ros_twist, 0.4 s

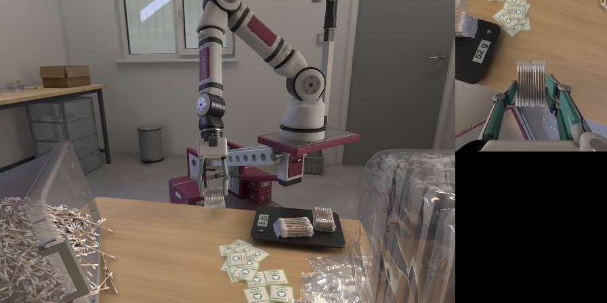R 444 -447 68, 41 -22 -89, -47 -88 1, 52. Camera 1143 -848 429, -80 52 -29, 54 84 -1

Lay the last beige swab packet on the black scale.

twist: {linear: {x: 0.159, y: 0.142, z: 0.018}, angular: {x: 0.01, y: -0.01, z: -0.04}}
gripper: {position: 0.037}
